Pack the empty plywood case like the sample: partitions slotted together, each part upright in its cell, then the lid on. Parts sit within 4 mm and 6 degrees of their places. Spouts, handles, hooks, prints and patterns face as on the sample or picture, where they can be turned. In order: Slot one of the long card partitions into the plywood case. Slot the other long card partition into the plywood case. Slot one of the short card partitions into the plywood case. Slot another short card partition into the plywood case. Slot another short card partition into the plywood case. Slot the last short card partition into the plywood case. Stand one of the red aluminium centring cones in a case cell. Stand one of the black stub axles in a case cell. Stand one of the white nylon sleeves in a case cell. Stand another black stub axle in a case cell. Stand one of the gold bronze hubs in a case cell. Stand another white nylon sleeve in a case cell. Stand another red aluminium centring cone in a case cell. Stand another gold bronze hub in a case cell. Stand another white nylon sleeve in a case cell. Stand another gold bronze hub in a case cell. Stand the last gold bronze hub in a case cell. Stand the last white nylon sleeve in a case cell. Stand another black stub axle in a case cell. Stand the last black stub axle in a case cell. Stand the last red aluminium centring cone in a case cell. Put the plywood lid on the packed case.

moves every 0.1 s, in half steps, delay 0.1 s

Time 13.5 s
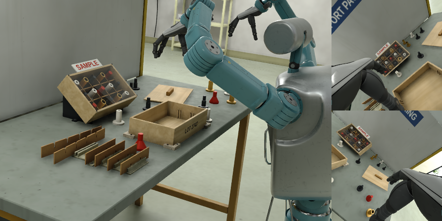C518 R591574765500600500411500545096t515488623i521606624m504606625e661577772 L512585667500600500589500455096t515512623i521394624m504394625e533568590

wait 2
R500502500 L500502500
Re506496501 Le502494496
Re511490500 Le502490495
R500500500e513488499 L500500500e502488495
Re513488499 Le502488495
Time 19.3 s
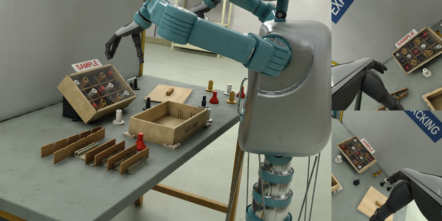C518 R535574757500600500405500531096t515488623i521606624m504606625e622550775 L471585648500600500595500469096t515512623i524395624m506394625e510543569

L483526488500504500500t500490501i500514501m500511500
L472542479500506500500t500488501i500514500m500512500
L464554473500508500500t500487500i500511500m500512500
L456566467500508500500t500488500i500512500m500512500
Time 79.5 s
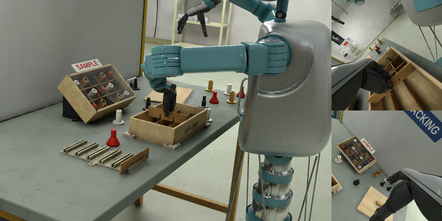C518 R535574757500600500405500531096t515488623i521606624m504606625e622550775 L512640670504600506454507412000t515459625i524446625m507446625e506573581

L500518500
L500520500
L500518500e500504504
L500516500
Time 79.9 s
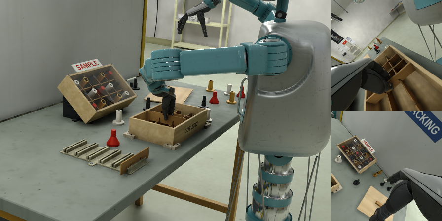C518 R535574757500600500405500531096t515488623i521606624m504606625e622550775 L512644671505600506454507412000t515459624i524446625m507446625e506575582

L498516499
L498516499
L498516499
L500518500
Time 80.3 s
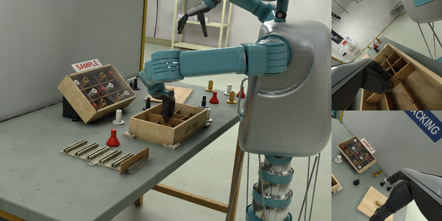C518 R535574757500600500405500531096t515488623i521606624m504606625e622550775 L512647671505600505454507412000t515459625i524446625m507445625e507577582

L500518500
L501520498
L501518498
L500512500
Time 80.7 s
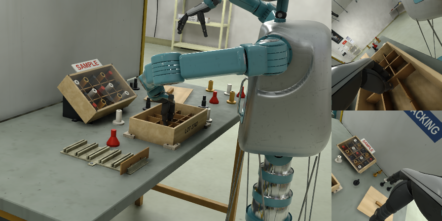C518 R535574757500600500405500531096t515488623i521606624m504606625e622550775 L512650671505600505454507411000t515459625i524446625m507446625e507579582

L500510500
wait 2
Lt502485495i498508497m499507497
L500508500t501495498i499503499m500502499
Lt500501500i500499500m500499500
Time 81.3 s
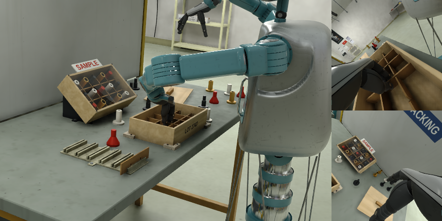C518 R535574756500600500405500531096t515488623i521606624m504606625e622550775 L512651671505600506454507412000t515460625i523446625m507445625e507579583

Lt500501500i500499500m500499500
Lt500502500i500498500m500498500
Lt500502500i500498500m500497500
Lt500506500i500494500m500494500
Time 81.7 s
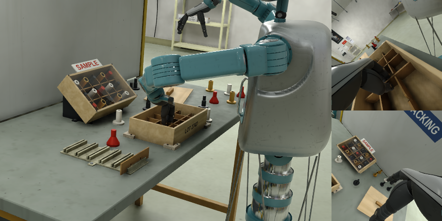C518 R535574757500600500405500531096t515488623i521606624m504606625e622550775 L512652671505600505454507411004t515462625i523444625m507443625e507580583

L500500500t500507500i500494500
Lt500505500i500496500
hold
L500486500
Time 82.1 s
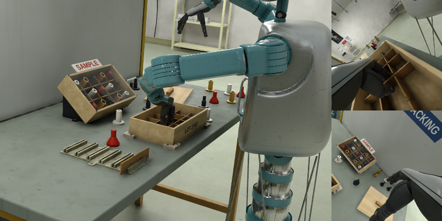C518 R535574757500600500405500531096t515488623i521606624m504606625e622550775 L512652671505600505454507412015t515468625i524438625m507438625e507580583

L499470497
L497458492
L495454487500498500500e497466483
L493460477500488500500
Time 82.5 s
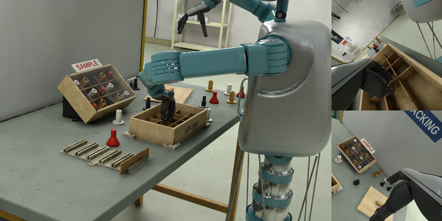C518 R535574757500600500405500531096t515488623i521606624m504606625e622550775 L511644669504600505454507411015t515468625i524438625m507438625e506574580

L492470468500480500500
L487476455498472499500
L484478443497466501500
L483482435497464501500e516454430
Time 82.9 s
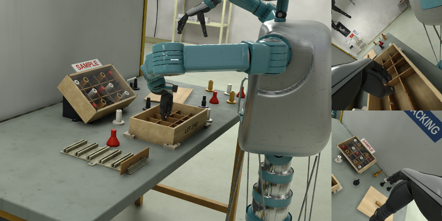C518 R535574757500600500405500531096t515488623i521606624m504606625e622550775 L508638660503600505473506404015t515468625i524438625m507438625e508566568

L482484433500464500500e520456435
L480488432498464499500
L482492433498464499500
L483498435498464499500
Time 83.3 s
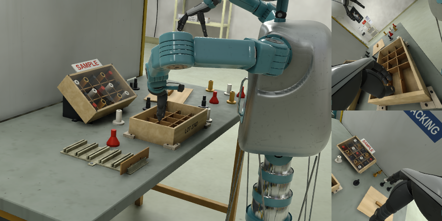C518 R535574757500600500405500531096t515488623i521606624m504606625e622550775 L504635645501600505500505400015t515468625i524438625m507438625e513558554

L481500435498464499500e535506437
L479502434497464501500e539520436
L480506432497464501500e542520440
L482508433498464499500e541514446
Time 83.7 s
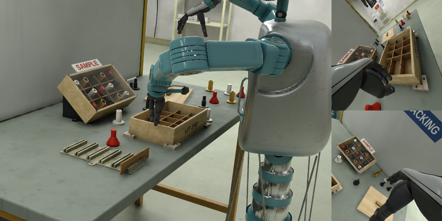C518 R535574757500600500405500531096t515488623i521606624m504606625e622550775 L500636630500600504527504404015t515468625i524438625m507438625e521561540

L482510433498464499500
L481510435498464499500
L481510435498464499500
L482510433496464498500
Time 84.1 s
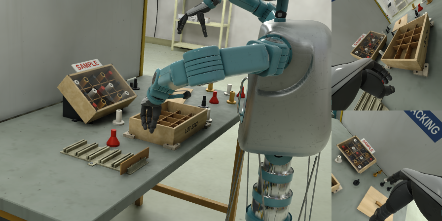C518 R535574757500600500405500531096t515488623i521606624m504606625e622550775 L495638616499600503552503415015t515468625i524438625m507438625e530564530

L482510433496464498500
L479510434498464499500
L479510434498464499500
L481510435498464499500
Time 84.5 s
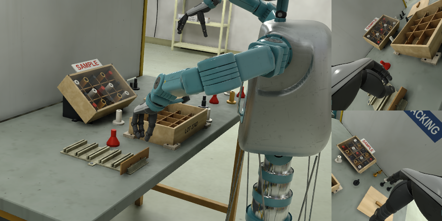C518 R535574757500600500405500531096t515488623i521606624m504606625e622550775 L491640601500600501573501432015t515468625i524438625m507438625e539566523

L483510435498464499500
L485510445498470499500
L487508459497478501500
L492508474497486501500
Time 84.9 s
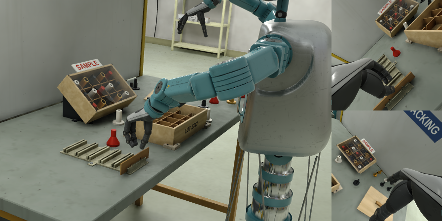C518 R535574757500600500405500531096t515488623i521606624m504606625e622550775 L488642589500600500587500450015t515468625i524438625m507438625e545567520

L495510487
L498508495500498500500
hold
hold
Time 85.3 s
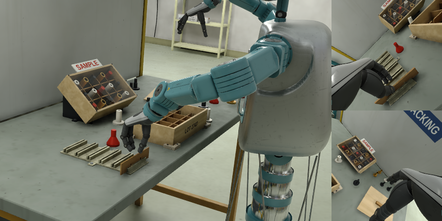C518 R535574757500600500405500531096t515488623i521606624m504606625e622550775 L487644588500600500588500453015t515468625i524438625m507438625e545567520

L502510501
L501518503
L499524502
L500526500
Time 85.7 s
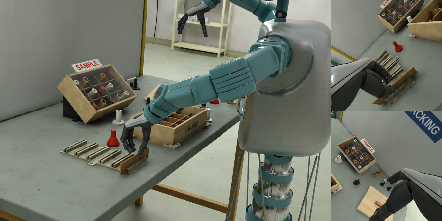C518 R535574757500600500405500531096t515488623i521606624m504606625e622550775 L487647588500600500588500453015t515468625i524438625m507438625e544568520

L502524501
L502520501
L500512500
hold
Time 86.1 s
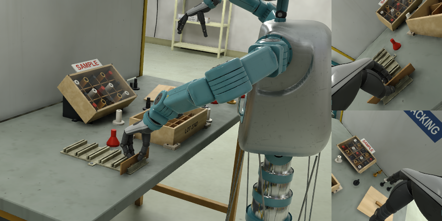C518 R535574757500600500405500531096t515488623i521606624m504606625e622550775 L487651588500600500588500453015t515468625i524438625m507438625e542569521

hold
Lt500496500i500503500m499503500
Lt500494500i500505500m499505500
Lt500494500i500505500m500505500
Lt500494500i500506500m500505500
